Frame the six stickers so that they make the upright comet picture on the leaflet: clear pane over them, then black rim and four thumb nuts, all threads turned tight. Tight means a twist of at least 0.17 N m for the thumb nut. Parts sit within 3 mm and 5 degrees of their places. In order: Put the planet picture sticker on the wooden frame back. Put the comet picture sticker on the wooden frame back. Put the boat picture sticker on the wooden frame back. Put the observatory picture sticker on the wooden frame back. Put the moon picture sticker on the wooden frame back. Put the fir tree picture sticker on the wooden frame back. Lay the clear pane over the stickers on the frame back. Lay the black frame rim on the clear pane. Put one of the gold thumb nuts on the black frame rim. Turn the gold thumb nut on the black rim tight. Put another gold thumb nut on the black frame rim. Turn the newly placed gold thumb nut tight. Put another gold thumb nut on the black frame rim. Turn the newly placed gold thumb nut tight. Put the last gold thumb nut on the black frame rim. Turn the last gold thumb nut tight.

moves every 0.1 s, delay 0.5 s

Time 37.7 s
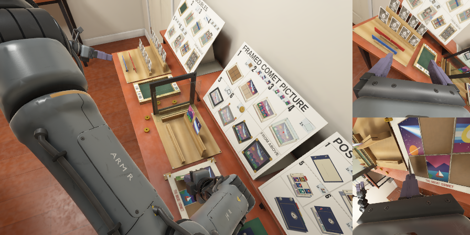C552 R509689325463576553513561422000e500579251 L413661473576553538560466428094e303603403

R501502500
R501504500
R500503500
R500501500500499500500
R500501502500495500500
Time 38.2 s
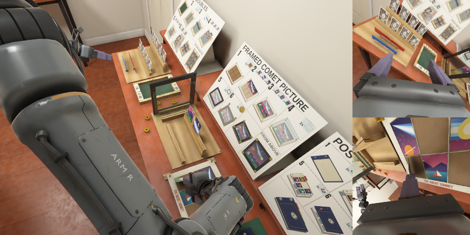C552 R509691325463576553512560421000e499581252 L413661473576553537560466428094e303603403

R501500504500491500500
R502500505500489500500
R501500504499490500500
R500500503499492500500
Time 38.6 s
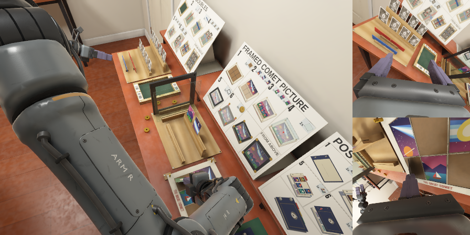C552 R509692325462576553512560421000e499582252 L413661473576553537560466427094e303603403

R500500502500494500526
hold
R500500500500499500500
hold
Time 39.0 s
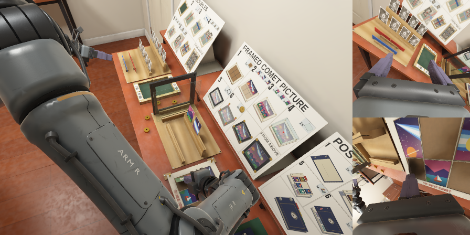C552 R509692326456576547522560424000e502584256 L413661473576553538560466428094e303603403

hold
hold
hold
R501503499
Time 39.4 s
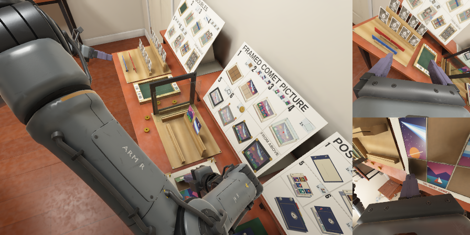C552 R509692327453576544528560425000e504585260 L413661473576553538560466428094e303603403

R501505498
R500505498
R500505498
R501506498
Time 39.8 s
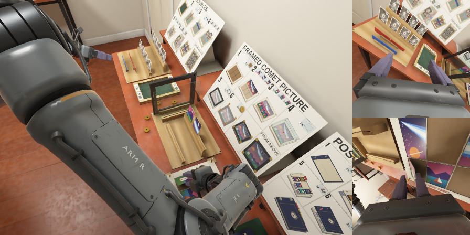C552 R509692327453576544528560425026e504585260 L413661473576553537560466427094e303603403

R501505498
R501503497
R501501496
R502499494
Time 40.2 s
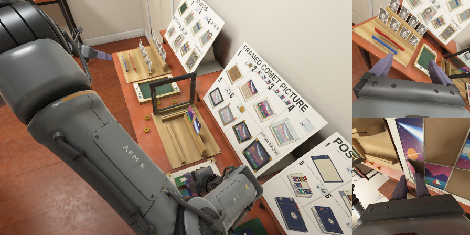C552 R510694326453576544528560425026e504586261 L413661473576553537560466427094e303603403

R503498493
R503495495502499499500
R502491500504498497500
R502485506508496494500
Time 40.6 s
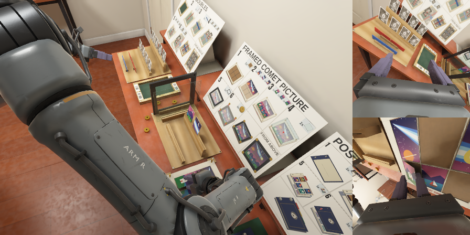C552 R510695325453576544528560425026e504587261 L413661473576553537560466427094e303603403

R505482513514495490500
R509482521518493487500
R511483528521492485500
R512484531522492484500
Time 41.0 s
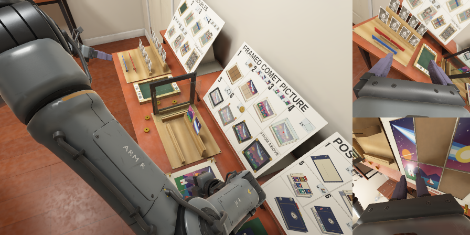C552 R511694323453576545530561427026e504586260 L413661473576553537560466427094e303603403

R511485530522492484500
R511486530522492485500
R510487530522492485500
R510490529521492484500
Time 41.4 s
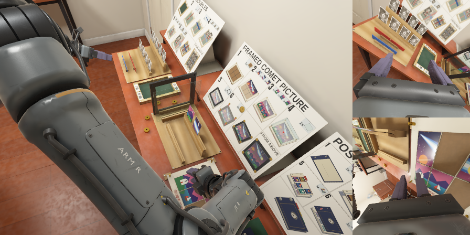C552 R515685332462570560550570449026e503580255 L413661473576553537560466427094e303603403

R510493528521492484500
R510495527522492485500
R509496527522492485500
R509496527521492484500
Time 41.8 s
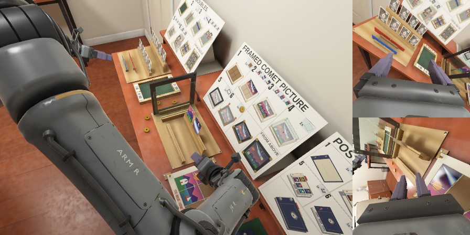C552 R519679346468555577571568481026e502583256 L413661473576553537560466427094e303603403

R508497526520492485500
R504500525517493488500
R500503524514495490500
R496506521509497493500
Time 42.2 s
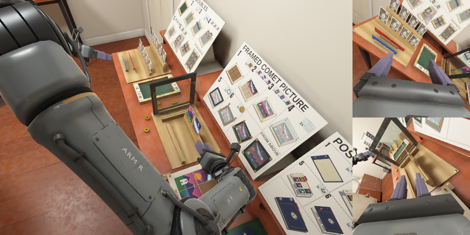C552 R523677356469537587584553508026e502589261 L413661473576553538560466428094e303603403

R493508518504498497500
R494507512502499499500
R496505508
hold
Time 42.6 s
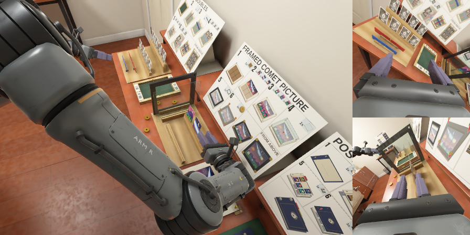C552 R526676369464517592591527531026e505598278 L414661473576553538560466428094e303603402

hold
hold
R500500500
hold
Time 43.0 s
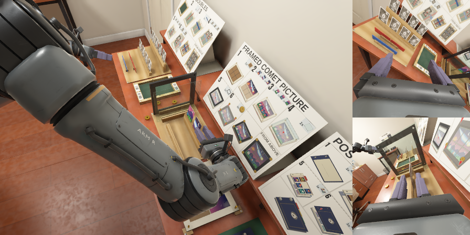C552 R523679375462513592591522534026e505601284 L413661473576553538560466428094e303603402

R500501500500500499500
R500501500500500499474
hold
hold
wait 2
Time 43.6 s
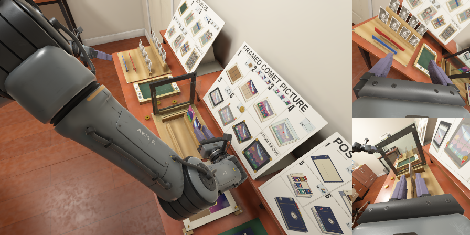C552 R523679375463514592591522534026e505602285 L413661473576553537560466427094e303603403

hold
hold
R501497500
R502493500
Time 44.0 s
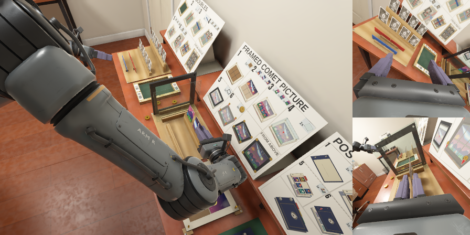C552 R523679375463514592592522534000e505602285 L413661473576553537560466427094e303603403

R503487499499501501500
R505484497497502503500
R506487489494505506500
R506492481490508510500
R506496474486510514500e487490467
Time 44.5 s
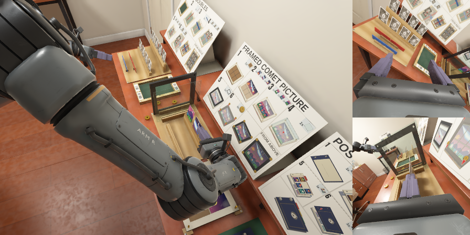C552 R523678375463514592591522534000e505601284 L413661473576553537560466427094e303603403

R507498471484512516500
R507500469483513517500
R506500469483513517500
R506500470483512516500
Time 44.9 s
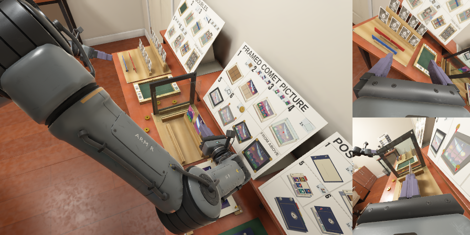C552 R525673372467518593591530527000e504597273 L414661473576553537560466427094e303603403

R506502470484512516500
R506507468483513516500
R505511467483513517500
R506514468483512517500
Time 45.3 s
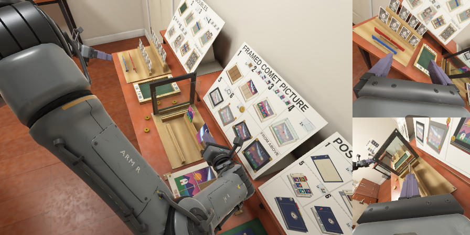C552 R528672359478535591583556499000e498590259 L413661473576553537560466427094e303603403

R506517468483512516500
R505517467483512516500
R503518466483513517500
R504517469484512516500
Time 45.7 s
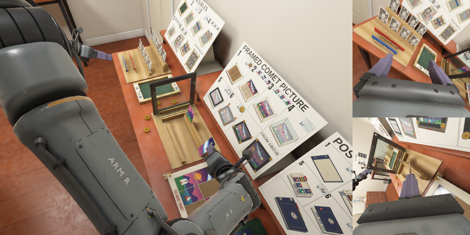C552 R531674345484553583564570468000e497582251 L413661473576553537560466427094e303603403

R504516473485510514500
R503515481489507510500
R501514488493505506500
R500510495496502503500
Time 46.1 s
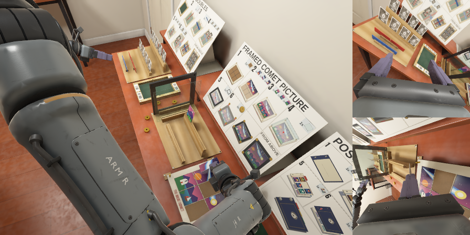C552 R533681330483569570536571439000e499580251 L413661473576553537560466427094e303603403

R500506499
hold
hold
hold
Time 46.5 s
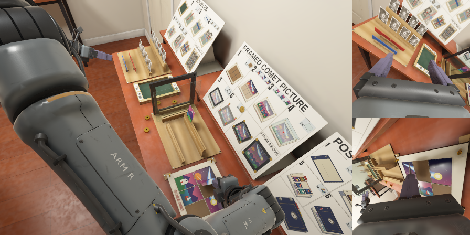C552 R535688320478578559516563424000e501581253 L414661473576553537560466428094e303603403

hold
R501502500500501500500
R500503500
R500503500
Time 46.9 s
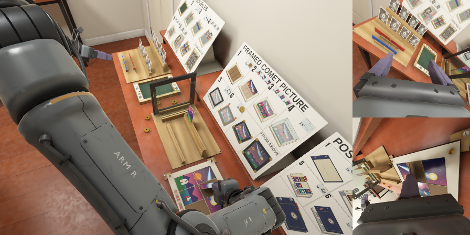C552 R535691319477579557513560421000e501583255 L413661473576553537560466428094e303603403

hold
R501500502499495500500
R501500504499491500500
R502500506500489500500
R501500506500490500500
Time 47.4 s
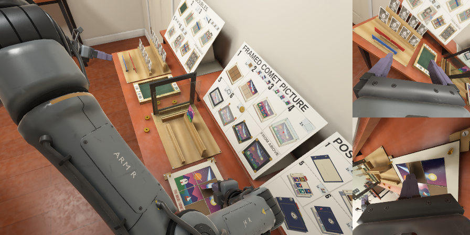C552 R535692319478579557512560421000e501584256 L413661473576553537560466427094e303603403

R501500505500492500500
R501499503500494500526
hold
R500500500500499500500
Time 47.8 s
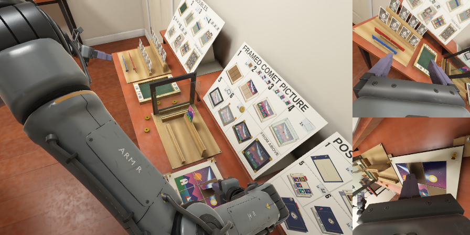C552 R535692320473579554519560422000e503584258 L413661473576553538560466427094e303603403

hold
hold
hold
R500501500
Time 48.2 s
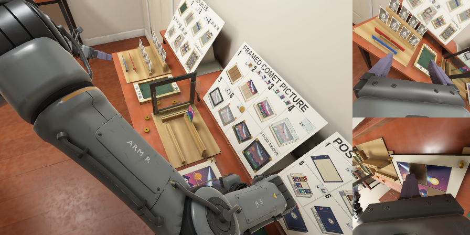C552 R535692322466579551527560425002e507586265 L413661473576553538560466428094e303603402

R501503499
R501505498
R500505498
R500505498
